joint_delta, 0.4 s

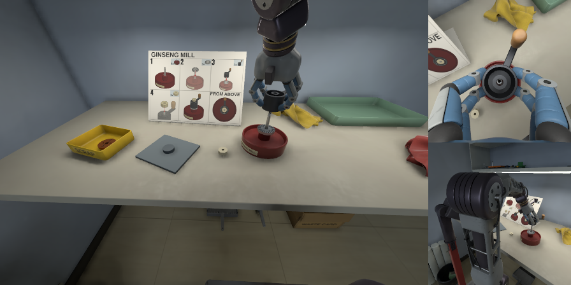R joints -18 -10 114 -27 59 150, 747 38 169, 43 -27 -86, -52 -85 1, 40, tips 19 -28 146, 18 28 146, -18 28 146, -18 -28 146. Torso joints 181. Camera 336 193 317, 80 3 -60, 4 -100 0

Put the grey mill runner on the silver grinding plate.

R499502509497490507485t499520493i500468487m500469488r500532488
